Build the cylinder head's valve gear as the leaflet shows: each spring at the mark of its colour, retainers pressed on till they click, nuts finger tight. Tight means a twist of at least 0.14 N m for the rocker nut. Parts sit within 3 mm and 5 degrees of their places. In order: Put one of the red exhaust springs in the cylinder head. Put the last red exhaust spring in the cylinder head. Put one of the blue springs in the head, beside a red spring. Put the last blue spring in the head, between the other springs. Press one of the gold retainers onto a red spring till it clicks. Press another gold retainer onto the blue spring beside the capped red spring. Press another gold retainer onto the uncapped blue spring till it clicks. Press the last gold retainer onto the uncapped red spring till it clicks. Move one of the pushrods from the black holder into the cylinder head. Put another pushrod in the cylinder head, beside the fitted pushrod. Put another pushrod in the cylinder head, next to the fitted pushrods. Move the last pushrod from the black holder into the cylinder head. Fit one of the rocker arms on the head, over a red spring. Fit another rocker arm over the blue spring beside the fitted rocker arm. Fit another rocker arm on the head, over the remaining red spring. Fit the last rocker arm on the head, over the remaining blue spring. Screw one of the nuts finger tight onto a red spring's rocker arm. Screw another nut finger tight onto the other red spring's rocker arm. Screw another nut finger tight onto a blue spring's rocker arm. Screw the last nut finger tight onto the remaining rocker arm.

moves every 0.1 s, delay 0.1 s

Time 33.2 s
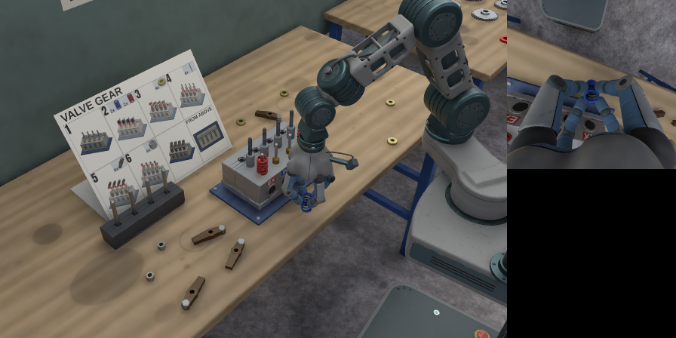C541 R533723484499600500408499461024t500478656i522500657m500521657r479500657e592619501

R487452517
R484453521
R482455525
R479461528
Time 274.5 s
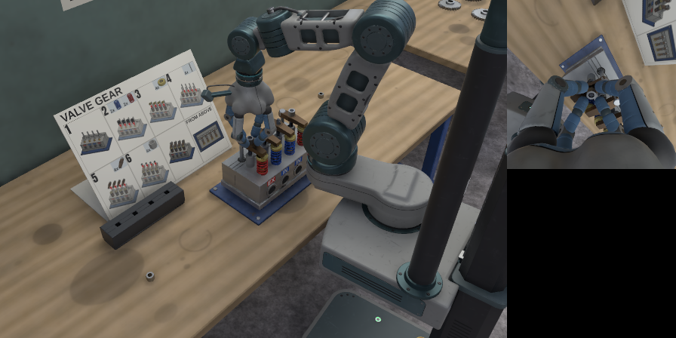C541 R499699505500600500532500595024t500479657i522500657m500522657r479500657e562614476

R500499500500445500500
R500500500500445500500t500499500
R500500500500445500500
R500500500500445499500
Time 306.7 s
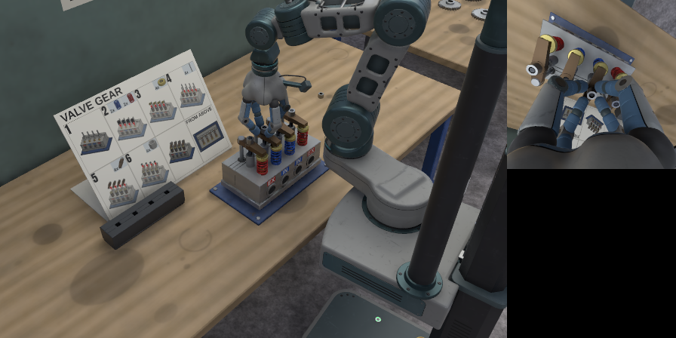C541 R508699514500600500417500444025t500478658i521500657m500522658r478500657e573614490

R500500500500443500500
R500500500500443500500
R500500500500443500500
R500499500500443500500
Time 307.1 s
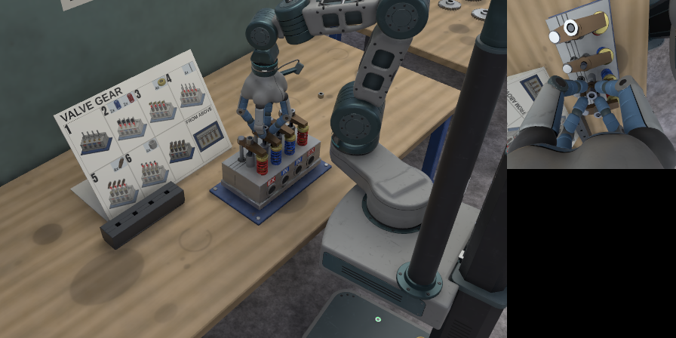C541 R508699514500600500488500401025t500478658i521500657m500522658r478500657e574613495

R500500500500443500500
R500500500500444500500
R500500500500452500500
R500500500500463500500
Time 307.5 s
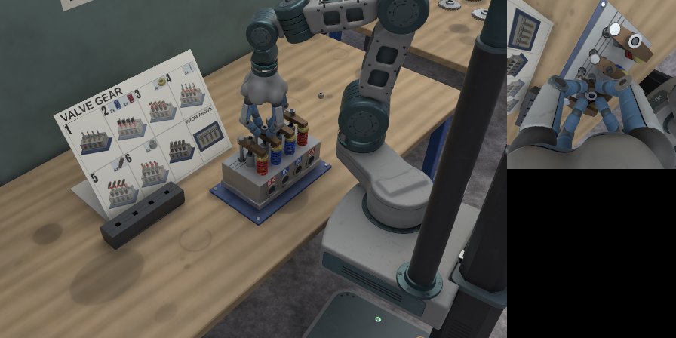C541 R508699514500600500566500425025t500478658i521500657m500522658r478500657e575612499

R500500500500480501500
R500500500500493501500
hold
hold
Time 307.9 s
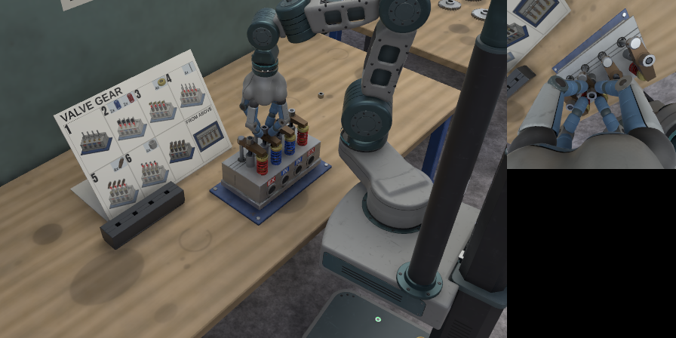C541 R508699514500600500583501445025t500478658i521500657m500522658r478500657e576612500

R500500500500504500500t500506500i496500501m500495500r504500501
R500500500500509500500r504500501
R500500500500518500500t500506500i496500500m500495500r505500500
R500500500499528500500t500506500i494500500m500495500r506500500
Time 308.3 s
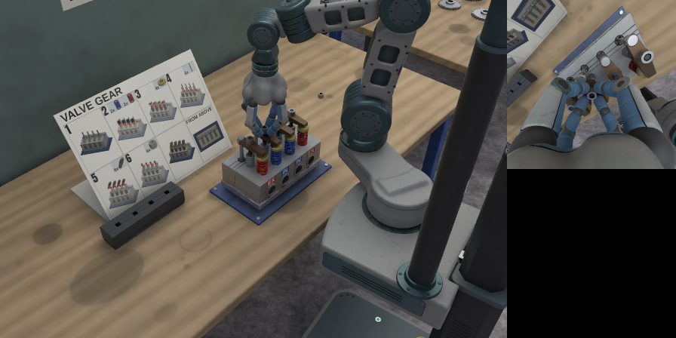C541 R508699514500600500578501437017t500483658i519500658m500518658r481500658e576612500

R500500500499541500500t500504500i499500500m500499500r506500500
R500500500500552499500t500503498i495500498m500496498r504500498
R500500499500556499500t500506495i490500494m500489494r509500494
R501500499500557500500t500510494i484500491m500484491r514500491
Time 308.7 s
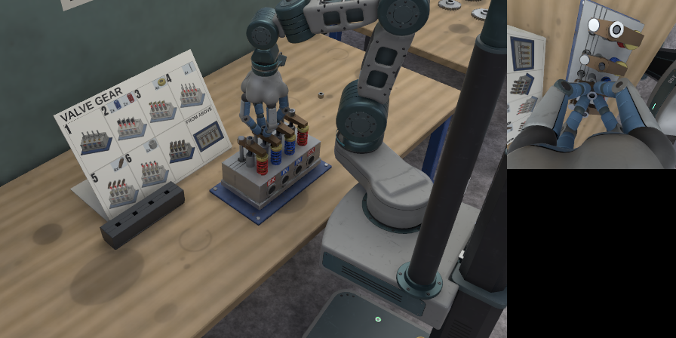C541 R508699514500600500512500401014t500484658i518500658m500517658r484500658e575613497

R500500500500557500500t500511494i483500491m500484491r515500492
R500499500500557500500i484500492m500485492r514500493
R500499500500558500500i485500492
R500499499500558500500
